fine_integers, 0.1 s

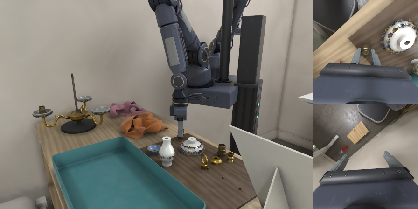R 42 -439 346, 0 0 -100, 87 50 0, 110. L 12 444 37, 0 0 -100, -43 90 0, 28. Base. Camera -373 1233 430, 51 -81 -29, -85 -53 -2
4187,-43941,34592,15700,27198,15,11000,1231,44444,3748,6848,-30636,-22,2790,0,0,0

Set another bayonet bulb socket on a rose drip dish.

4192,-43887,34611,15702,27202,4,11000,1311,44505,5477,6849,-30635,-21,43,-4,-2,-3
